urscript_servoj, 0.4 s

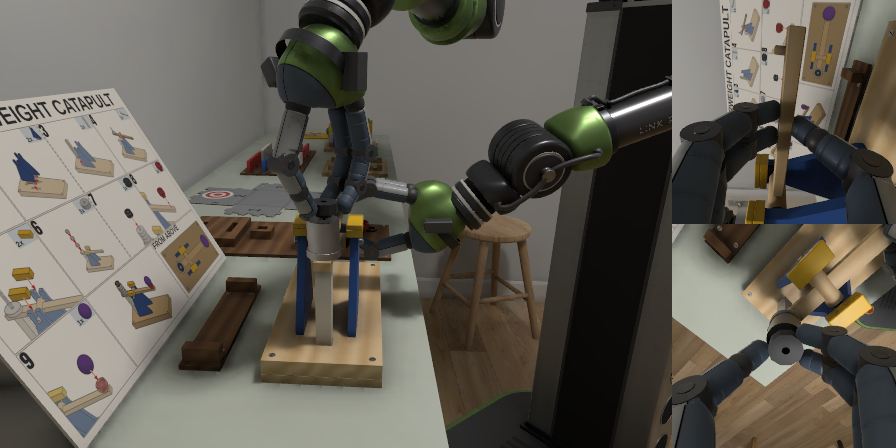R joints -26 19 80 -11 -61 -163, 602 15 941, 0 0 -100, -98 -19 0, 21, tips 0 -20 146, 12 18 146, -12 19 147. L joints -32 -6 76 15 -23 -19, 508 -84 879, 76 -64 -4, -3 2 -100, 5, tips 0 12 145, 12 -10 147, -12 -10 147. Torso joints 746. Base. Camera 868 399 1069, -56 -77 -31, -81 59 0
servoj([-0.4606, 0.3367, 1.3990, -0.2005, -1.0639, -2.8390]) # right
rq_move(212) # right
set_thumb([0.000, -0.020, 0.146]) # right
set_index([0.012, 0.018, 0.146]) # right
set_middle([-0.012, 0.019, 0.147]) # right
servoj([-0.5633, -0.1102, 1.3312, 0.2595, -0.4010, -0.3315]) # left
rq_move(245) # left
set_thumb([0.000, 0.012, 0.145]) # left
set_index([0.012, -0.010, 0.147]) # left
set_middle([-0.012, -0.010, 0.147]) # left
set_torso([0.746])
set_base([0.000, 0.000, 0.0000])

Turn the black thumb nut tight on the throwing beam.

servoj([-0.5261, 0.4095, 1.2874, -0.5846, -1.3045, -2.1230]) # right
rq_move(247) # right
set_thumb([0.000, -0.014, 0.143]) # right
set_index([0.012, 0.015, 0.146]) # right
set_middle([-0.012, 0.013, 0.146]) # right
servoj([-0.5627, -0.1099, 1.3309, 0.2619, -0.4019, -0.3334]) # left
rq_move(255) # left
set_thumb([0.000, 0.002, 0.141]) # left
set_index([0.012, -0.001, 0.143]) # left
set_middle([-0.012, -0.002, 0.143]) # left
